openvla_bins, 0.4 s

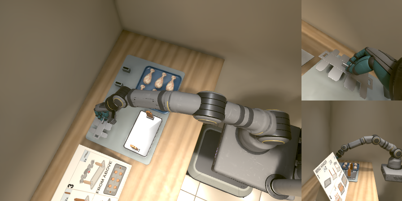R -210 80 930, -4 63 77, -92 -33 22, 2, tips 13 33 104, 18 47 105, 3 47 105. Base. Camera 964, -8 -35 -93

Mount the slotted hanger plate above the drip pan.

186 132 88 123 143 129 0 128 128 128 128 128 128 128 128 128 128 128 128
